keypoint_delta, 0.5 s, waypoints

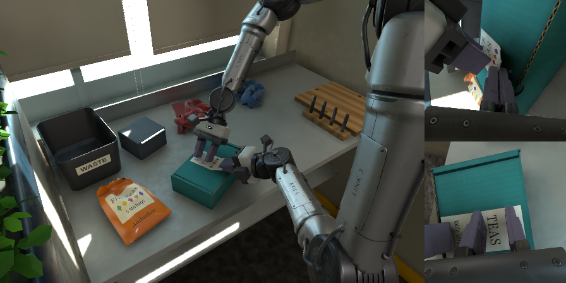R -21 595 656, -32 78 -53, -85 1 53, 29. L 45 599 622, -77 43 47, 37 90 -23, 0. Camera 683, 0 64 77, 100 -1 0

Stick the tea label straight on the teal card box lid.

R500504500496500502504500497 L500499500505512497495487504
